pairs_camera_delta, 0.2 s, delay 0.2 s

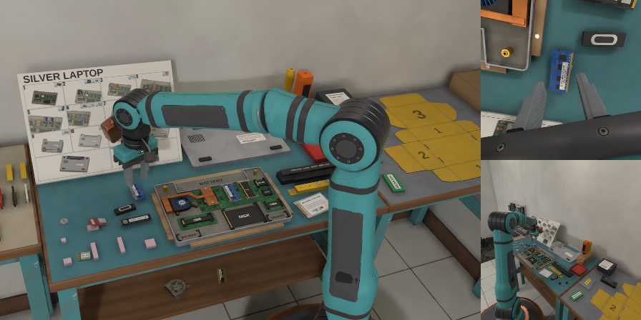R -282 50 1411, -10 78 61, -69 39 -61, 39. Camera 994, 11 -78 -62

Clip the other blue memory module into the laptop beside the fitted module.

position x=+0 y=+2 z=+2 rotation rx=-1.9 ry=+14.8 rz=+11.5
